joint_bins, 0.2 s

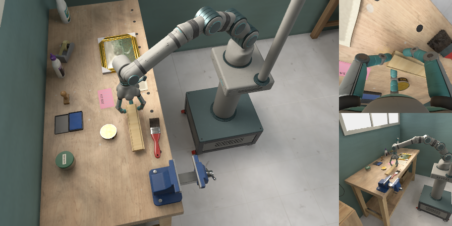R joints -22 41 10 58 8 69 -70, 684 237 919, -1 13 -99, 0 99 13, 47, tips 0 -22 173, 34 13 178, -39 16 178. Camera 646 1036 2130, -11 -51 -85, -98 20 0

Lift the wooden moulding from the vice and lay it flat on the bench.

126 133 129 127 119 126 133 45 128 128 128 128 128 128 128 128 128
